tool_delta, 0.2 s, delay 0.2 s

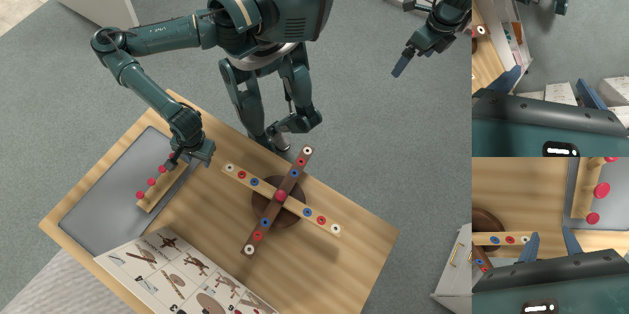R -125 828 355, 1 100 -1, -94 1 35, 46. L 459 653 562, 0 100 0, 83 0 56, 110. Base. Camera 965, -2 91 40, 100 2 0

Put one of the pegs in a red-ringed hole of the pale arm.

R500582496499500474500 L500500500 B500500500
